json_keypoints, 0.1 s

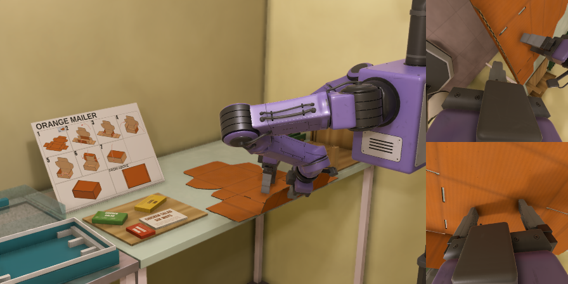R 548 -39 836, 8 4 -100, 45 -89 0, 92. L 375 61 877, 55 -33 -77, 52 -58 62, 0. Base. Camera -596 1466 1554, 65 -70 -29, -73 -69 1
{"right": {"points": [537.9, -44.4, 955.4, 522.4, 10.4, 835.9, 573.3, -89.2, 836.0]}, "left": {"points": [309.2, 99.9, 969.3, 380.6, 54.8, 883.5, 370.1, 66.3, 871.0]}, "base": [0.0, 0.0, 0.000]}

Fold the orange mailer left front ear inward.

{"right": {"points": [537.2, -44.8, 945.5, 521.5, 9.6, 825.8, 572.5, -90.0, 826.2]}, "left": {"points": [321.9, 138.4, 967.7, 370.3, 103.8, 863.0, 356.7, 115.9, 854.6]}, "base": [0.2, 0.0, 0.000]}
